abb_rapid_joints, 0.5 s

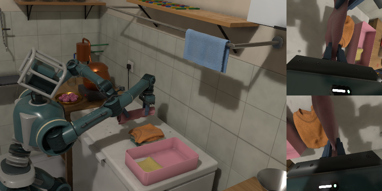R joints 110 1 -99 25 -73 106 -154, 611 -118 148, -2 0 -100, 4 100 0, 16. L joints 125 7 -103 92 -84 57 94, 482 -114 153, 49 -35 -80, -1 -92 39, 16. Torso joints 247. Base. Camera -283 -1433 927, 51 77 -39, 85 -52 8
T_ROB_R: MoveAbsJ [110.0,1.2,-99.4,24.6,-73.3,105.6,-154.1], vmax, fine, tool0;
T_ROB_R: g_MoveTo 15.8;
T_ROB_L: MoveAbsJ [125.5,7.1,-103.0,92.0,-83.7,57.0,94.1], vmax, fine, tool0;
T_ROB_L: g_MoveTo 15.9;
Set_torso [247.2];
Set_base [0.0,0.0,0.0];

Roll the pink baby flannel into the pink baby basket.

T_ROB_R: MoveAbsJ [110.0,1.3,-99.4,24.7,-73.3,105.5,-154.2], vmax, fine, tool0;
T_ROB_R: g_MoveTo 14.3;
T_ROB_L: MoveAbsJ [125.5,7.1,-103.0,92.1,-83.6,57.0,94.1], vmax, fine, tool0;
T_ROB_L: g_MoveTo 14.5;
Set_base [0.0,-7.8,0.0];
